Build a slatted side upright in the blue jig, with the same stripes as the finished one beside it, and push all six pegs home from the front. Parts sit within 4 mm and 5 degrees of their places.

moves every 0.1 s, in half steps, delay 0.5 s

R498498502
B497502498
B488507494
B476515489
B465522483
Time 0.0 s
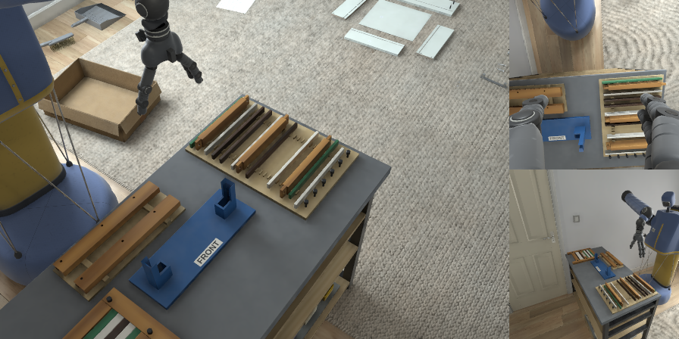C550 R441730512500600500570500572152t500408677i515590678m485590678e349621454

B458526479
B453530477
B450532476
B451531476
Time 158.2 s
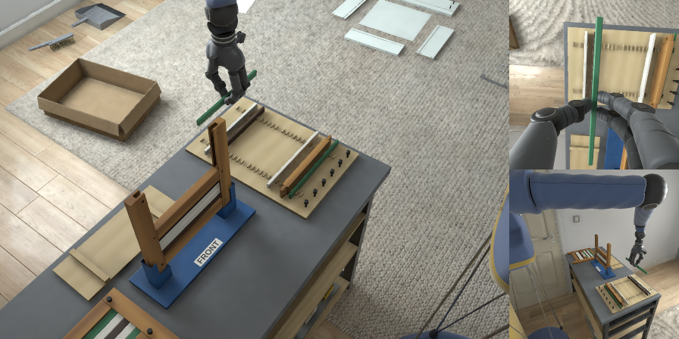C550 R479738520499600501580501440003t500487676i515512678m485512678e579605544

R530420439
R524422435e442442452
R513430426e421422431
R497442416e405424416
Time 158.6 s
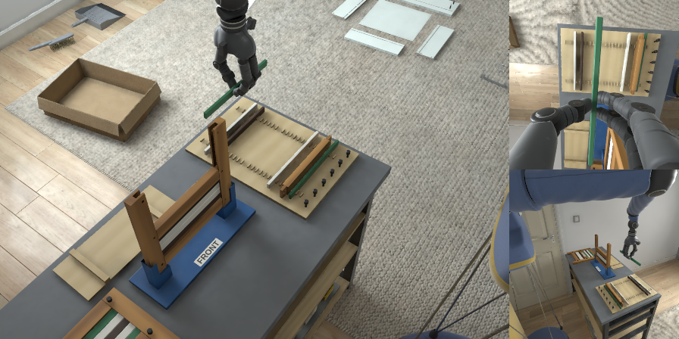C550 R487719507499600501580501440003t500487676i515512678m485512678e586593548

R477458409
R463474409
R451492410
R445504414e370496381
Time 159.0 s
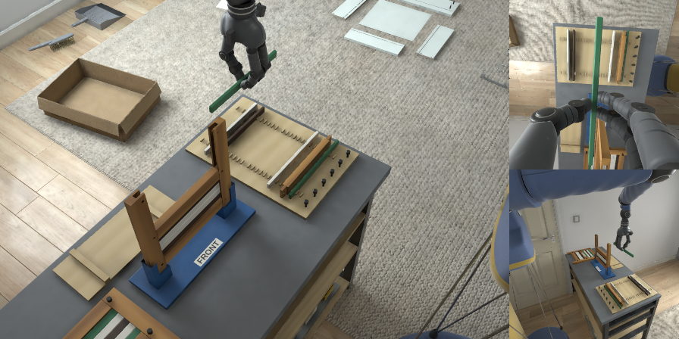C550 R492701492499600500580501440003t500487676i515512678m485512678e589583549

R441508414500498500500
R439508414
R441510416
R441508418
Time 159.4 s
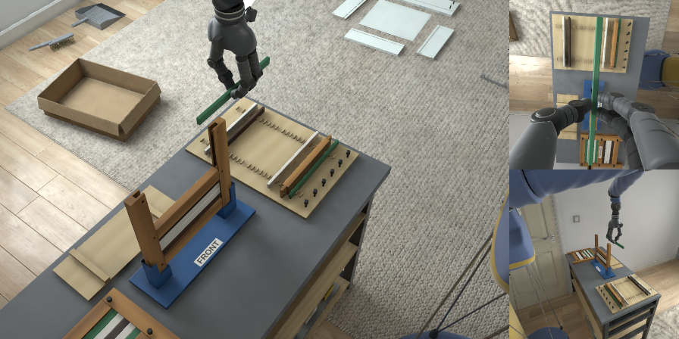C550 R486693472500600500580500440003t500487676i515512678m485512678e579573540

R447512424
R452516432e407516366
R466514453
R479510471
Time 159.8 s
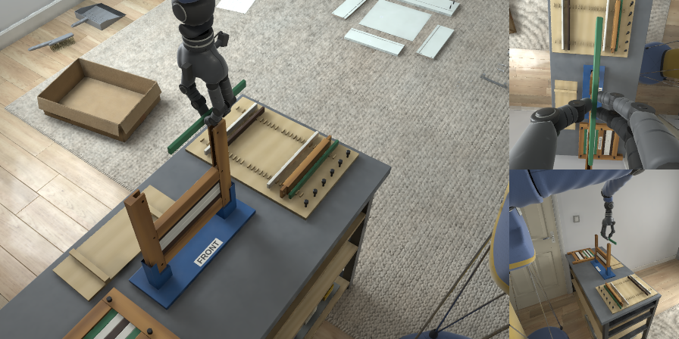C550 R472694452501600500581500441003t500487676i515512678m485512678e562574524

R492508490
R500504500
hold
hold
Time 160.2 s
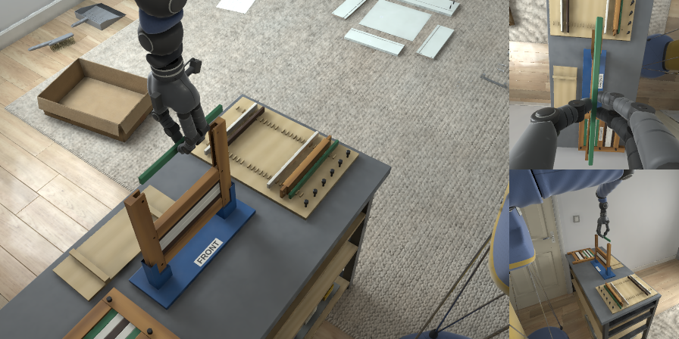C550 R460697436501600500581500441003t500487676i515512678m485512678e548577509

hold
hold
R504502504
R504502506
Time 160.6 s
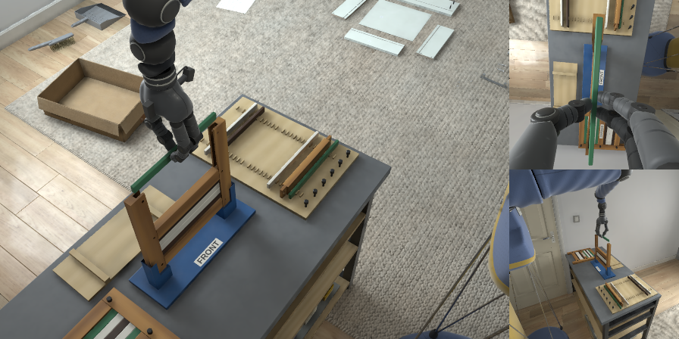C550 R457698433500600500581500441003t500487676i515512678m485512678e545578504

hold
Rm500482492
hold
hold
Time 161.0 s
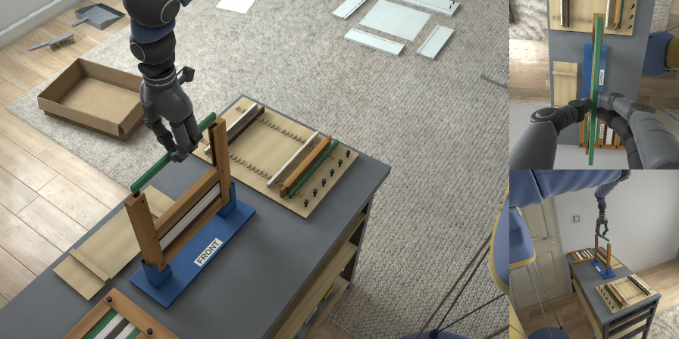C550 R457698432500600500581500441003t500487676i515512678m485512678e545578504

hold
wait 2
R504502504500500496500e451500414
R502504506500502492500e448492404
R500504506500502492500e446490398
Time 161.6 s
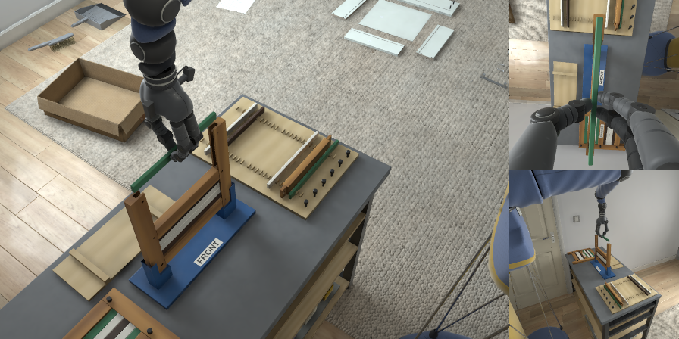C550 R457698433500600500581500441003t500487676i515512678m485512678e545578504

R502504506500500492500e448494400
R504506504e451506410
R504512506e455516420
R504516506
R502518504
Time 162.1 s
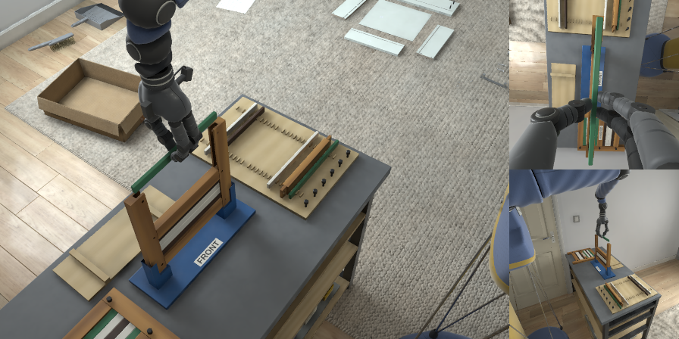C550 R457698433504600500580497440003t500487676i515512678m485512678e544576502

R502516500
R500512498
R502510500496500504500
R504512504494500506500
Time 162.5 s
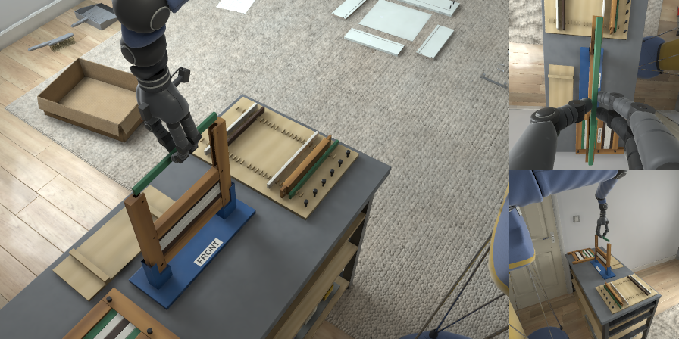C550 R457700433507600500580495440003t500487676i515512678m485512678e543575499

R506516508
R504520506
R504514504
R504506502
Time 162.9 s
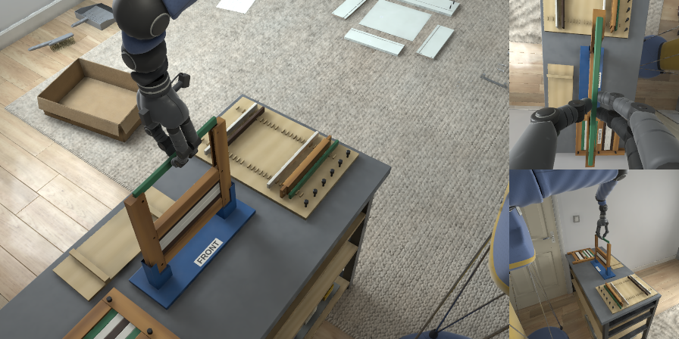C550 R457703433506600500580495440003t500487676i515512678m485512678e542577498

hold
hold
hold
hold
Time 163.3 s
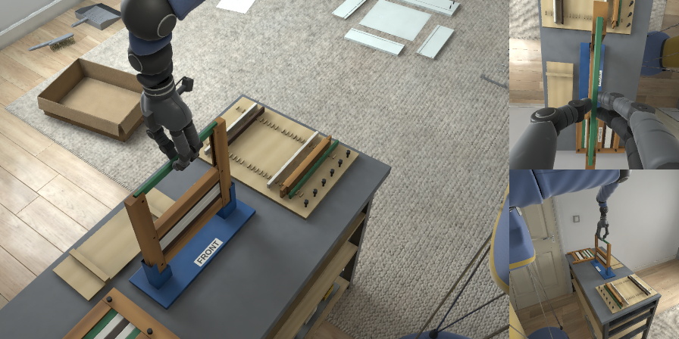C550 R457706433504600497580495440003t500487676i515512678m485512678e543579502

hold
hold
hold
R502520504
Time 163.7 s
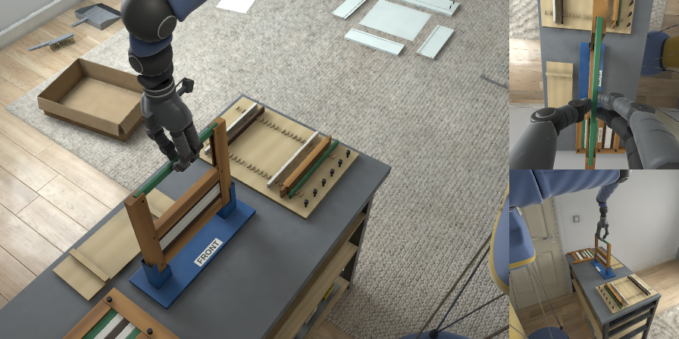C550 R457706433504600497580495440003t500487676i515512678m485512678e543580502

R502542504
R504564502
R504576504
R504586504e451560418
R502582502
R504566502
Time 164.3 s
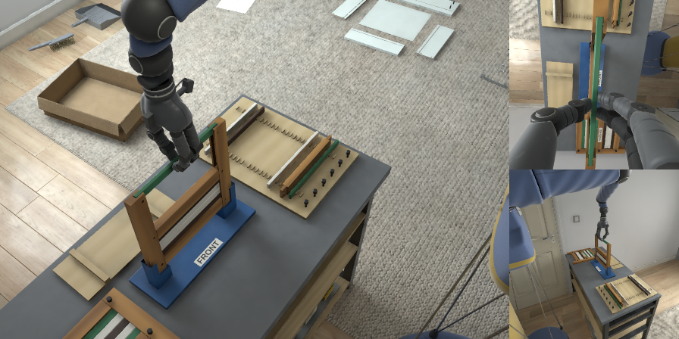C550 R457709433504600497580495440003t500487676i515512678m485512678e542583501

R504548502
R504530504
R504520504t500516493i500486494m500486494
R504512504t500506498i500495498m500495498
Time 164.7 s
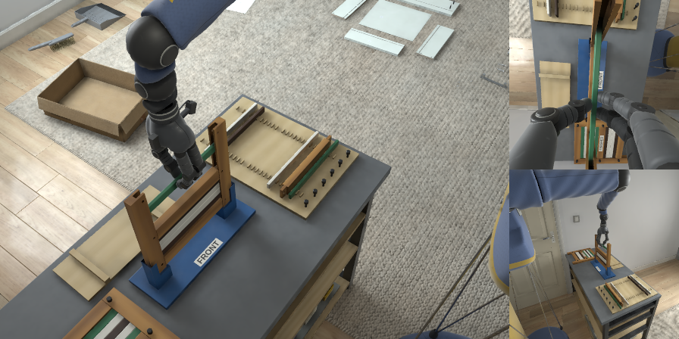C550 R457724433505600497580495440003t500487676i515512678m485512678e540591499

Rt500499500i500501500m500501500
R504504504t500498500i500502500m500502500
Rt500497500i500503500m500503500
Rt500496500i500504500m500504500
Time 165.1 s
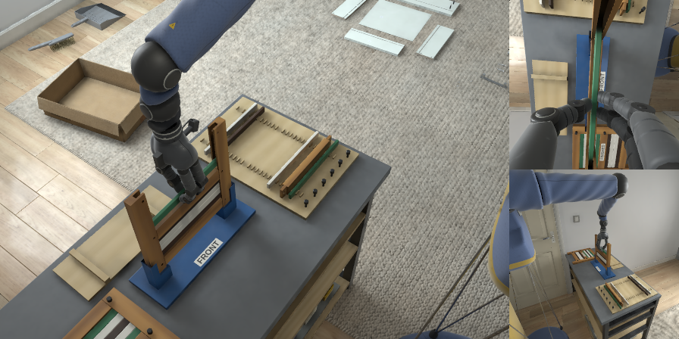C550 R457735433504600497580495441003t500487676i515512678m485512678e539598498

Rt500495500i500505500m500505500
R502498504
R502482504
R496466508
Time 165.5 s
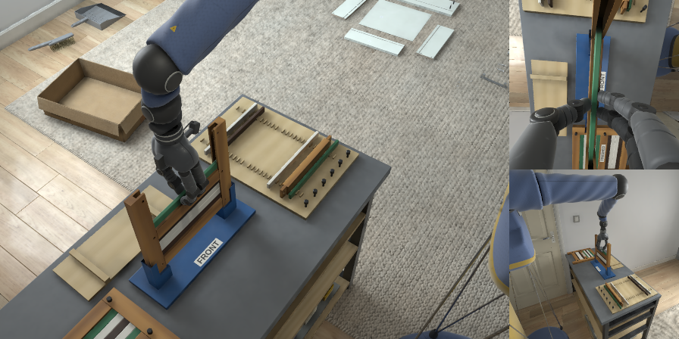C550 R457736433504600497580495440007t500485676i515514678m485514678e539599498

R473470525500500502500
R448480544502500502500
R432490560502500502500e452508402
R429492571504500504500e452506402
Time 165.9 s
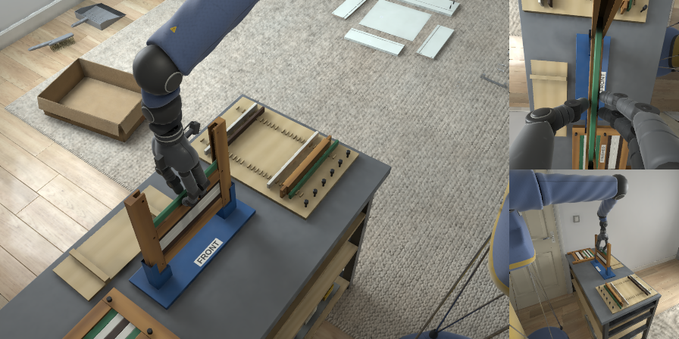C550 R457736433504600497580495440017t500480676i515519678m485519678e539598498

R457496586504500506500
R490498598
R530508601
R555506594
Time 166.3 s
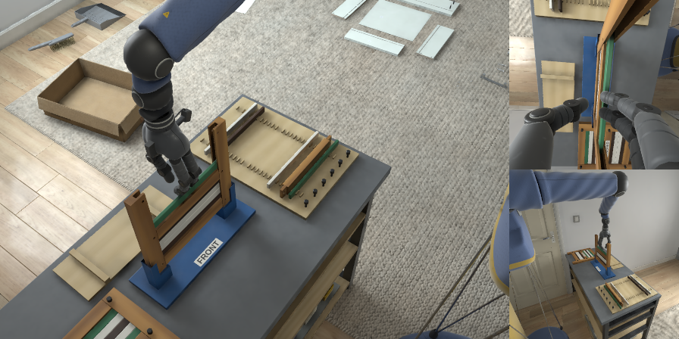C550 R451730438503600498580496440018t500479676i515519678m485519678e539596497

R565510590
R565510588
R565512588e510496512
R563516586e506496506
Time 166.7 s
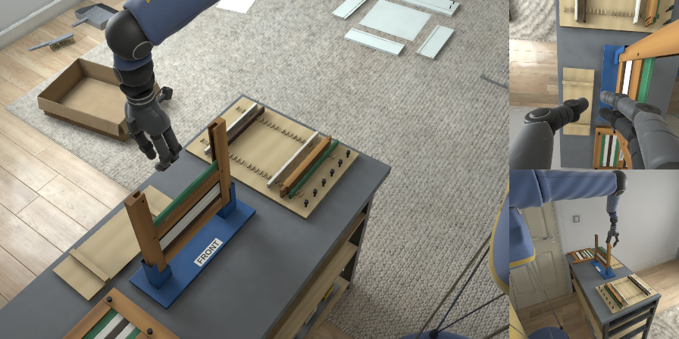C550 R440729456501600499580499440018t500479676i515519678m485519678e539595498

R559526588t500503499i500497499m500498499
R551534590t500502500i500498500m500498500
R545548590t500504499i500497499m500497499
R537558585t500508497i500494498m500494498e492546496
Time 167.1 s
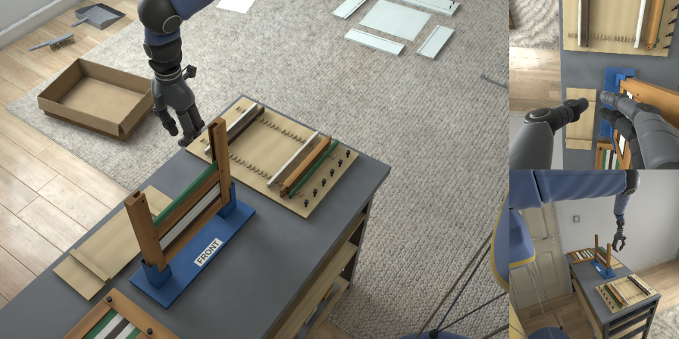C550 R453730476500600500580500440018t500479676i515519678m485519678e551593515

R531564581t500501500i500499500m500499500
R527568581t500498501i500501501m500501501e487556485
R527568579
R527568577t500497501i500502501
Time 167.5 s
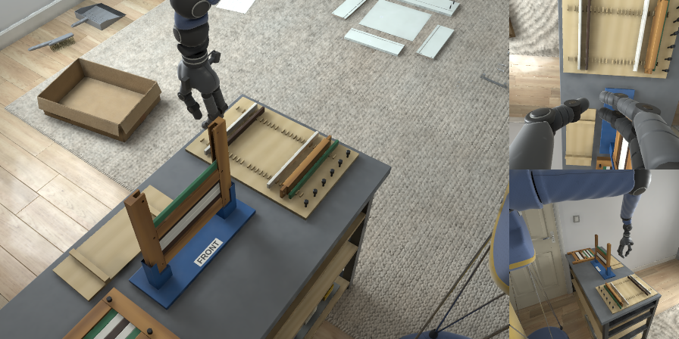C550 R466735495500600500580500440015t500481676i515518678m485518677e562594528

R527568579e489556484
R525566577e491562484
R525564571
R522554565502500502500
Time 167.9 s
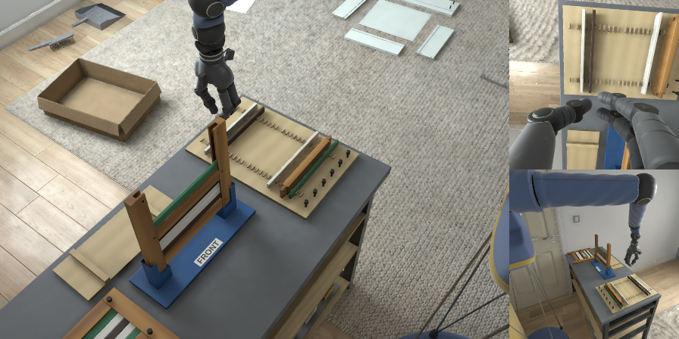C550 R472749514500600499580499440009t500484675i515515677m485516677e568605535

R516542547
R511528532
R507514516
hold
